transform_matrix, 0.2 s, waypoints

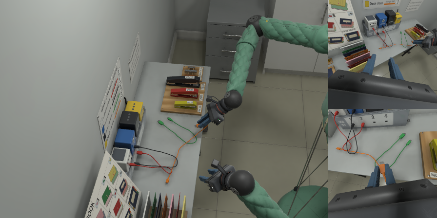R 721 -68 94, 70 19 -69, 27 -96 0, 16. L 674 391 313, 58 -53 -62, -67 -74 0, 36. Base. Camera 676 1387 1724, 10 -68 -72, -99 -12 -3
right matrix: 0.662 0.267 0.700 0.721 0.186 -0.964 0.191 -0.068 0.726 0.003 -0.688 0.094; gripper: 0.016
left matrix: 0.458 -0.670 0.584 0.674 -0.413 -0.742 -0.528 0.391 0.787 0.001 -0.617 0.313; gripper: 0.036
base: 0.000 0.000 0.000

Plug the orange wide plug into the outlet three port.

right matrix: 0.674 0.205 0.709 0.712 0.144 -0.979 0.146 -0.104 0.724 0.004 -0.690 0.093; gripper: 0.000
left matrix: 0.459 -0.670 0.584 0.674 -0.413 -0.742 -0.527 0.391 0.787 0.001 -0.618 0.312
